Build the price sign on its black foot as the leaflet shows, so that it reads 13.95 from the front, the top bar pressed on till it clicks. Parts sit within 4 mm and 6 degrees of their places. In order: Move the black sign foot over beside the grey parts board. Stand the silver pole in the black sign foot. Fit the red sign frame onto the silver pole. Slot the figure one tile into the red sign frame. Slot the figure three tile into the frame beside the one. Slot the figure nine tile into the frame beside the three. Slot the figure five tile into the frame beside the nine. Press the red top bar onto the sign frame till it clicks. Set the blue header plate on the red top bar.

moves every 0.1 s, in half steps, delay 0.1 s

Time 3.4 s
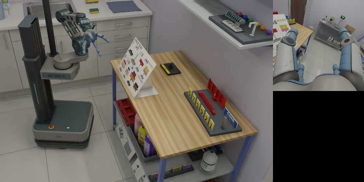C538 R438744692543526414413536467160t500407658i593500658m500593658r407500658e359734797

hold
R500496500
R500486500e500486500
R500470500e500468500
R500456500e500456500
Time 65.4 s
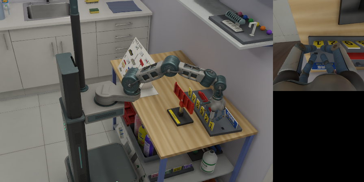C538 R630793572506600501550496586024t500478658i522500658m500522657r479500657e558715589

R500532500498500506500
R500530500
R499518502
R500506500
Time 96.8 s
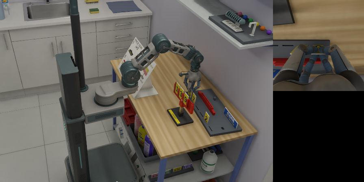C538 R608800655501600500550500586010t500485658i514500658m500515658r485500658e545704637

Rt500507495i485500491m500484491r513500492
Rt500512492i477500487m500477487r521500487
R500498500t500513492i478500487m500478487
R500488500t500512493
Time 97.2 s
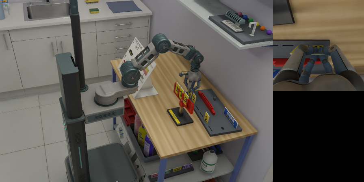C538 R608800655501600500550500586006t500487656i512500657m500513657r487500656e546704637

R500476500
R501468498
R501470498
R500482500
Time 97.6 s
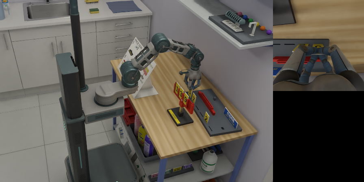C538 R609796655501600500550499586006t500488656i512500657m500512657r488500656e544702637

hold
hold
hold
R500492500501498496500
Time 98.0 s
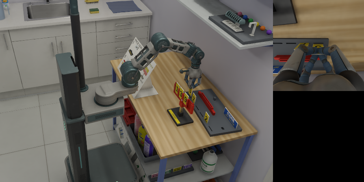C538 R609794655501600500550500586006t500488656i512500657m500512657r488500656e544702636

R500482500504498489500
R503470499508498479500
R508458497511498472500
R514440486509496465500
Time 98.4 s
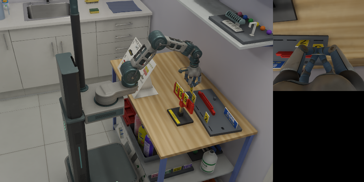C538 R609789654511599504549491587006t500488656i512500657m500512657r488500656e539698635

R519426471507496464500
R520416454504498467500
R516414440500498472500
R508418428498498478500
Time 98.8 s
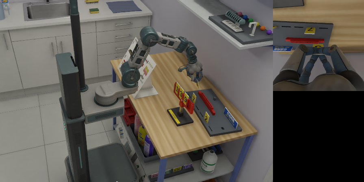C538 R614773648535593509542476587006t500488656i512500657m500512657r488500656e526689629

R500424421496498483500e447484476
R492434414492500488500e453488478
R486440413490500492500e458490476
R480446407490500498500e465492474
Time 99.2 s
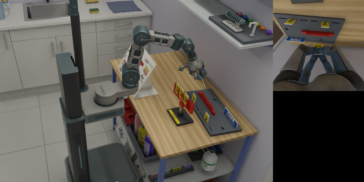C538 R614757630546588505538475589006t500488656i512500657m500512657r488500656e514685623

R472454404490500505500
R468462404488500508500
R461468404489500513500
R458476403492500521500t500511494r520501488
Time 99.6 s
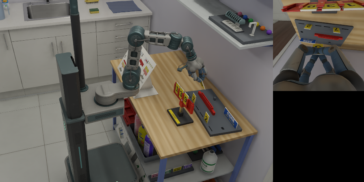C538 R607748610544590499538483591006t500488656i512500657m500512657r488500656e508684618

R456484406496500528500
R461492417497500535500
R467498434500498539500
R475504452503498537500
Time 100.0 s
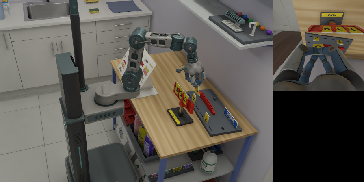C538 R598745591524597496540494591006t500488656i512500657m500512657r488500656e510684611

R481506465506500534500
R487508478505500527500
R494510487503500520500
R497506497
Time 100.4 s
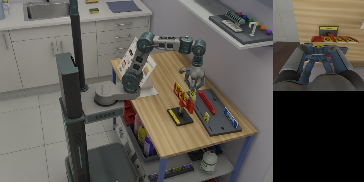C538 R593746584502600499540499591006t500488656i512500657m500512657r488500656e522686605

hold
hold
hold
R501514498
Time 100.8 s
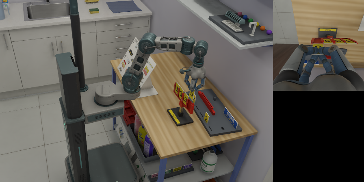C538 R593747584500600500541500591006t500488656i512500657m500512657r488500656e524687604

R500524496i479501488m501479488r520501488
R500526496i479501488m501479488r520501488
R501522498i479501487m501479488r520501488
R500520500i479501487m501479487r520501487
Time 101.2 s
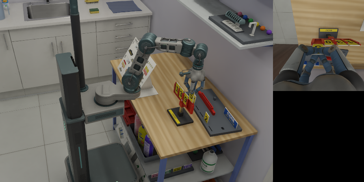C538 R593751583500600500541500591006t500488656i512500657m500512657r488500656e524687604

R500520500i479501487m501479487r520501488
R498528499i479501487m501479487r520501488
R500538500i479501487m501479487r520501488
R500544500i479501487m501479487r520501488
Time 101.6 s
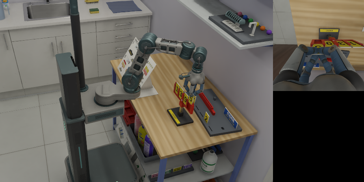C538 R593757583500600500541500591006t500488656i512500657m500512657r488500656e524687604

R500546500i479501487m501479487r520501488
R498542499i479501487m501479487r520501488
R498536499i479501487m501479487r520501488
R500520500i479502487m501479487r520502488
